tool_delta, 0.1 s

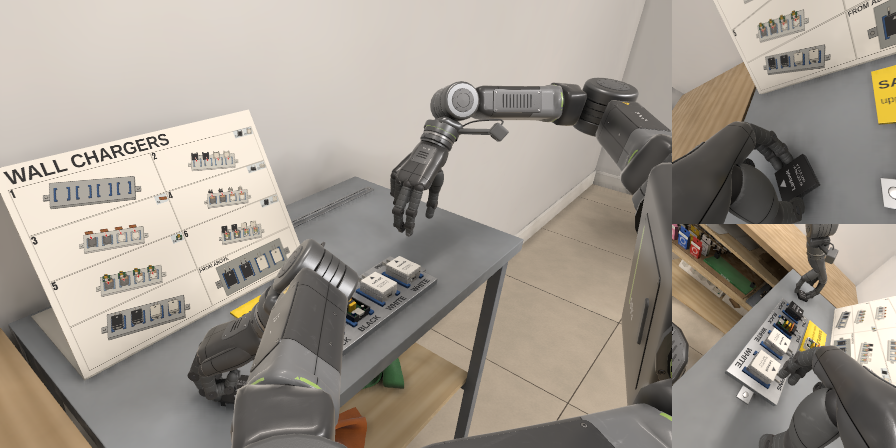R 165 432 819, 0 100 0, -66 0 -75, 67, tips 15 6 125, 24 88 126, 6 88 125, -10 40 66, -22 39 60. L -114 508 470, 0 100 -1, 99 0 -13, 40, tips 15 -18 124, 24 -73 125, 6 -73 125, -10 -40 66, -21 -39 59. Base. Camera 525, 1 48 88, 100 -3 0

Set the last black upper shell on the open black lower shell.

R500500500500500500501t500500500i500500500m500500500r500500500l501500500 L500500500500500500493t500499500i500505500m500505500r500500500l500500500 B500500500
